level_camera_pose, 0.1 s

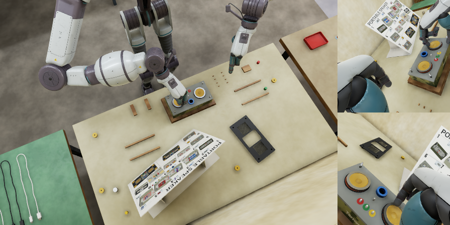R 29 1097 438, 4 100 -3, 63 -5 -78, 39, tips 21 17 153, 21 99 154, 9 54 93. L 287 991 587, 0 100 0, 20 0 98, 71, tips 21 4 154, 21 -120 155, 9 -54 93. Base. Camera 1185, -1 95 31, 100 1 0
R507774359504600497563495422039t500500500i500500500m500500500 L572748397500600500520500598071t500500500i500500500m500500500 B500500500

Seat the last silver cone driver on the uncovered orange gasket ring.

R507775359503600498563496422039 L572748397500600500520500598085t501509498i501490498
